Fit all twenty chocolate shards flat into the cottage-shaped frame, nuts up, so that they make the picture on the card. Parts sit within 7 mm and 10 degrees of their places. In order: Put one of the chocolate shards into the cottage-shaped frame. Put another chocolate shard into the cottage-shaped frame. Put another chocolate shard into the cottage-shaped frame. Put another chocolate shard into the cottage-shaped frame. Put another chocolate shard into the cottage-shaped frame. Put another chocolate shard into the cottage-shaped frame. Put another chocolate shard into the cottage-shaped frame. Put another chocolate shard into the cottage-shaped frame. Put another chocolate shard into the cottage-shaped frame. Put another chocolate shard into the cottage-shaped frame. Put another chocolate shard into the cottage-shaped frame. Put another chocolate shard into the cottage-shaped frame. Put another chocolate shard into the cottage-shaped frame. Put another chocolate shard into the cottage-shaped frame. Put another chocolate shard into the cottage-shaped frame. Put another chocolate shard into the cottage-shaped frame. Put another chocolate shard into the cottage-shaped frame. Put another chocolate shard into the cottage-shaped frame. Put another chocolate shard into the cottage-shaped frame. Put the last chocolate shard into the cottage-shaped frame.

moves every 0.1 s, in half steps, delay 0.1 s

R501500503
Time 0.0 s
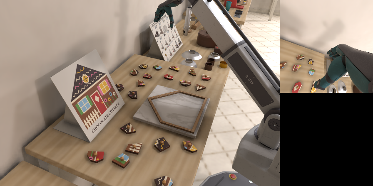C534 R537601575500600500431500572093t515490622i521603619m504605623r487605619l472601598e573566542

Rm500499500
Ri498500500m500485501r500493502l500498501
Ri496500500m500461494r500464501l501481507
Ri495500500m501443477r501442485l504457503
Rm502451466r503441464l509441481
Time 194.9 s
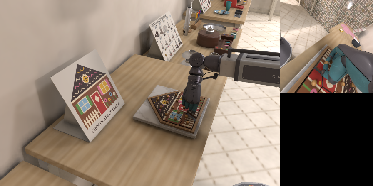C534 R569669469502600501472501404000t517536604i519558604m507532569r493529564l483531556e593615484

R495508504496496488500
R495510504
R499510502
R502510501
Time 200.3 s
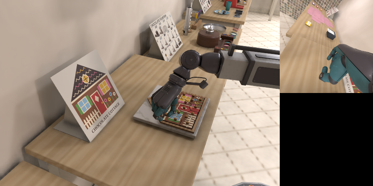C534 R530643423500600499423499436010t517527604i517569605m507536586r491532579l482532570e574594442

hold
hold
R499500504
hold
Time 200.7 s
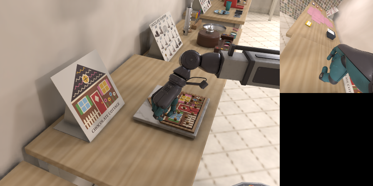C534 R530643423499600499423499436010t517527604i517569605m507536586r491532579l482532570e574594442

hold
R501498503
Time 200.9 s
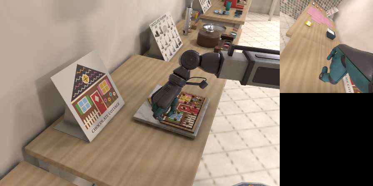C534 R530643424499600499423499436010t517527604i517569605m507536586r491532579l482532570e574594442

hold
hold
hold
hold
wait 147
done
